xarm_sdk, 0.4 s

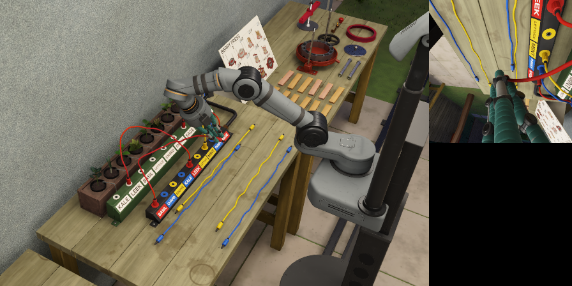R 546 93 180, -32 -42 -85, 74 45 -50, 16. Base. Camera -121 1398 1417, 35 -67 -66, -87 -49 3
arm.set_servo_cartesian([545.7, 93.5, 180.2, -149.3, 9.8, 126.8])
arm.set_gripper_position(110)
base.move(0.0, 0.0, 0.0)

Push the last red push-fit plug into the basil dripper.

arm.set_servo_cartesian([603.7, 159.9, 224.0, -168.9, 10.8, 114.1])
arm.set_gripper_position(41)
